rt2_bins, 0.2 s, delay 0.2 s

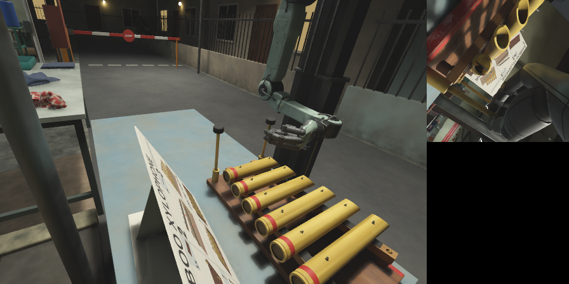R 257 295 166, 91 -41 2, 41 91 2, 5, tips 19 44 149, 30 68 149, 8 69 150, -14 51 67. Base. Camera 618 862 463, -24 -85 -48, -97 23 9

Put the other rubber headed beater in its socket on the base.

0 128 128 128 128 128 128 243 126 121 130 129 133 129 128 132 130 128 128 128 128 128 128
